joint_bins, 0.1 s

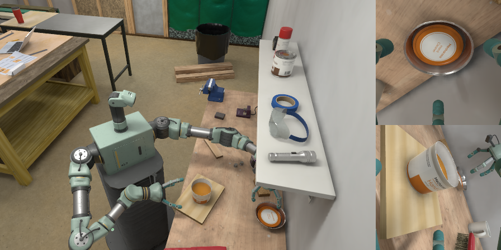R joints 72 25 -101 140 10 -53 147, 333 139 117, 27 93 -25, 86 -12 49, 142, tips 0 -82 146, 71 41 147, -71 41 147. L joints 84 52 -62 61 111 -115 -18, 620 487 131, 25 -1 -97, -46 88 -13, 120, tips 0 68 146, 59 -34 147, -59 -34 146. Torso joints 353. Camera 995 -237 1213, -63 42 -65, 54 84 1

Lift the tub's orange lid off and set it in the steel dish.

128 128 128 128 128 128 128 255 128 128 128 128 128 128 128 128 128 130 133 127 136 134 123 135 214 128 127 128 128 128 128 128 128 128 128
